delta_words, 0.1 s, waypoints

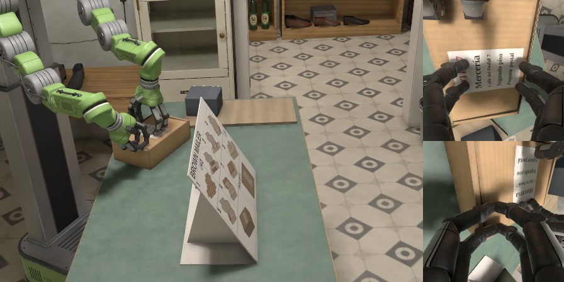R -284 866 1573, 35 77 53, 42 -64 65, 0, tips 18 -3 144, 18 6 146, -18 8 147, -18 0 143. L -268 855 1673, -16 98 10, -83 -19 53, 69, tips 18 43 146, 18 -42 147, -18 -45 147, -18 43 147. Base. Camera 949, -3 49 87, 100 6 0

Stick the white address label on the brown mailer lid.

R right 1 down 3 away 2 tipaway 0 open 1t500506497i500488494m500484492r500507497 L left 48 down 11 away 33 tipaway 0 open 2i500499499m500496501r500500500 B500500500
